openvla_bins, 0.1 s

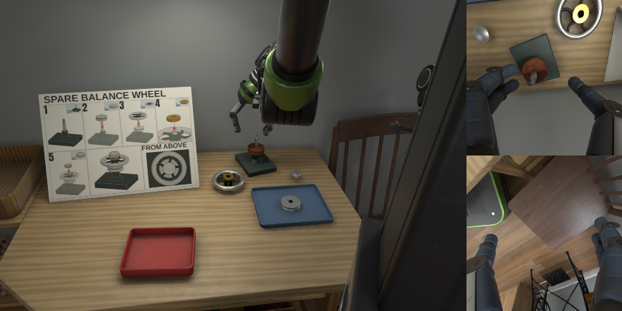R 484 40 933, -2 85 53, 37 -48 79, 126, tips 0 -75 146, 12 74 147, -12 74 147. L 56 -82 1060, -2 85 53, -100 -5 4, 67, tips 0 42 145, 12 -43 147, -12 -42 146. Base. Camera 640, 2 -85 -53

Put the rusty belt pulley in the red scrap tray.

128 128 128 128 128 128 255 128 128 128 128 128 128 128 128 128 130 128 131 127 130 130 141 128 128 128 128 128 128 128 128 128 128 128 128
